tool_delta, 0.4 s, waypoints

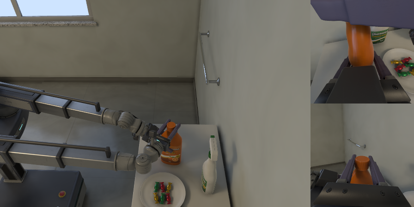R 50 824 791, 52 0 85, 85 0 -52, 38. L 42 943 775, 85 50 -19, -21 0 -98, 59. Camera 1065, -2 66 75, 100 3 0

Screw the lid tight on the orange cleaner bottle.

R500501500497500500527 L499499500503500499521
